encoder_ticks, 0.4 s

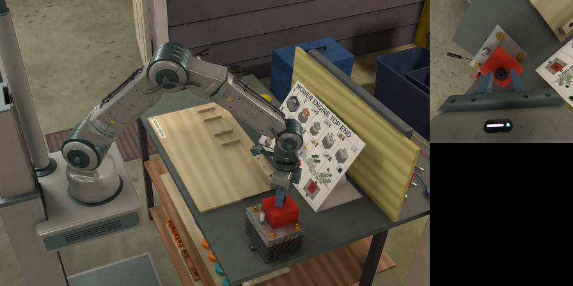R joints 34 37 6 91 -5 52 -163, 542 -276 899, 0 0 -100, 68 73 0, 37. Torso joints 478. Base. Camera -26 -1170 1926, 29 73 -62, 93 -38 0
2435,2470,2118,3089,1994,2639,193,37,478,0,0,2048

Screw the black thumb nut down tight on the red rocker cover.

2428,2469,2108,3089,2001,2639,227,0,478,0,0,2048
